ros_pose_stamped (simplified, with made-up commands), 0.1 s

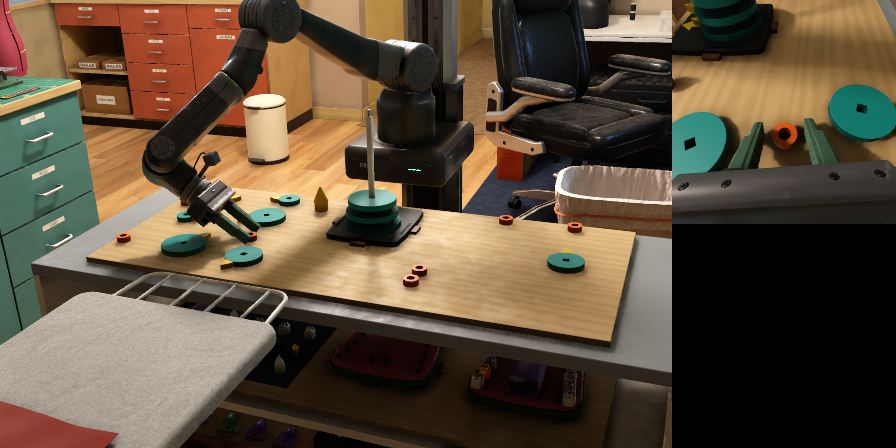R 621 -148 30, -10 78 -61, 99 13 0, 44. Base. Camera 1922 642 662, -84 -38 -38, -40 92 -5
pose: {position: {x: 0.6211, y: -0.1484, z: 0.0295}, orientation: {x: -0.592, y: -0.676, z: -0.289, w: 0.330}}
gripper: {position: 0.0444}
base: {forward: 0.0000, left: 0.0000, turn_left: 0.000}

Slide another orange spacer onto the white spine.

pose: {position: {x: 0.6209, y: -0.1484, z: 0.0296}, orientation: {x: -0.592, y: -0.676, z: -0.289, w: 0.330}}
gripper: {position: 0.0044}
